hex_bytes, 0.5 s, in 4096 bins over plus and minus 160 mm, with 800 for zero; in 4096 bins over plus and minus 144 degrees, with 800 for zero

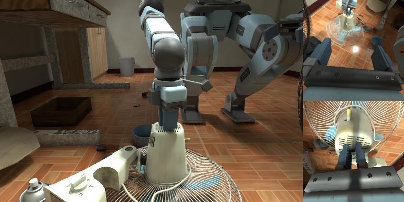R 40 200 441, 0 100 0, 34 0 -94, 14. L 414 -17 613, -86 42 -31, -35 -3 94, 94. Camera 471, -1 30 95, 100 2 0

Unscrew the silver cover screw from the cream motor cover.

80380D7FD7FC7FF76BFFF800800800800800800000
